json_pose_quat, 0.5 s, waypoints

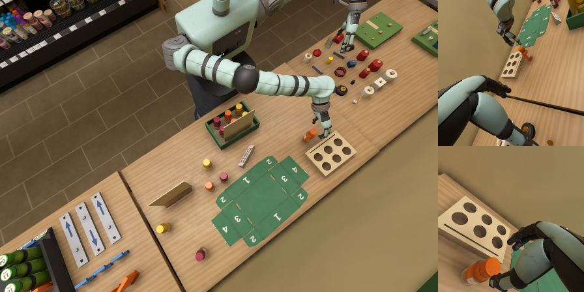R 609 107 146, 0 1 -100, 97 -26 0, 54, tips 12 6 105, 18 73 106, 3 72 105. L 373 421 242, 1 0 -100, -82 57 -1, 81, tips 13 10 103, 18 -89 104, 3 -90 105. Base. Camera 670 -405 956, -30 14 -95, 58 81 -6
{"right": {"position": [0.609, 0.107, 0.146], "rotation": [0.001, -0.793, -0.610, -0.004], "gripper": 0.054, "thumb": [0.012, 0.006, 0.105], "index": [0.018, 0.073, 0.106], "middle": [0.003, 0.072, 0.105]}, "left": {"position": [0.373, 0.421, 0.242], "rotation": [0.003, -0.462, 0.887, -0.002], "gripper": 0.081, "thumb": [0.013, 0.010, 0.103], "index": [0.018, -0.089, 0.104], "middle": [0.003, -0.090, 0.105]}, "base": [0.000, 0.000, 0.000]}

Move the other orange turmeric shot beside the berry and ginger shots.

{"right": {"position": [0.607, 0.106, 0.103], "rotation": [0.001, -0.792, -0.610, -0.005], "gripper": 0.042, "thumb": [0.013, 0.013, 0.105], "index": [0.018, 0.068, 0.106], "middle": [0.004, 0.065, 0.105]}, "left": {"rotation": [0.002, -0.462, 0.887, -0.002]}}
